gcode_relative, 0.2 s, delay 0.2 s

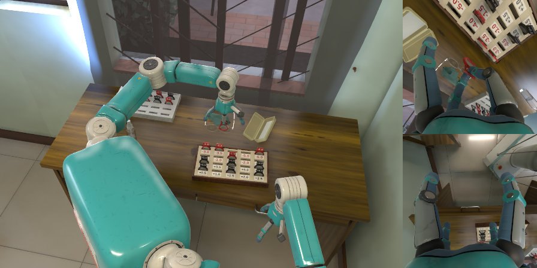R 397 -277 182, 0 0 -100, 0 100 0, 126, tips 0 -73 123, 72 0 123, 0 72 123, -72 0 123. L 528 205 157, -1 0 -100, -64 -77 0, 0, tips 0 6 123, 75 0 122, 0 -6 123, -76 0 122. Base. Camera -80 -592 1197, 35 56 -75, 85 -53 0

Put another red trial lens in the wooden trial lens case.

T2 G91 G1 X16.5 Y-32.8 Z-13.5
